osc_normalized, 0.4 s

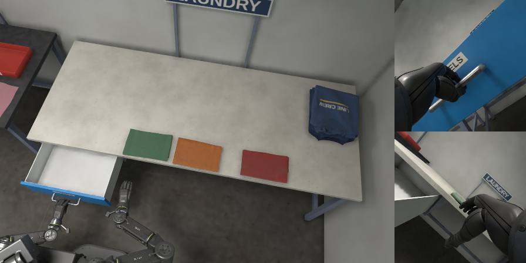R 500 -170 803, 57 10 -82, 81 14 58, 74, tips 12 -4 105, 18 83 106, 3 83 105, -11 83 102, -23 83 88. L 401 180 666, 82 0 -57, -57 1 -82, 0, tips 13 -38 102, 18 -43 104, 3 -38 104, -10 -41 102, -23 -51 91. Base. Camera 103 -617 2467, 45 6 -89, 18 -98 2

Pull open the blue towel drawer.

[0.000, 0.000, 0.000, 0.000, 0.000, 0.000, -0.83, 0.000, 0.000, 0.000, 0.000, 0.000, 0.000, 0.000, 0.000, 0.000, 0.000, 0.000, 0.000, 0.000, 0.000, 0.000, -0.102, 0.000, -0.001, 0.000, 0.000, 0.000, 1.00, 0.000, 0.000, 0.000, 0.000, 0.000, 0.000, 0.000, 0.000, 0.000, 0.000, 0.000, 0.000, 0.000, 0.000, 0.000, 0.000, 0.000, 0.000]
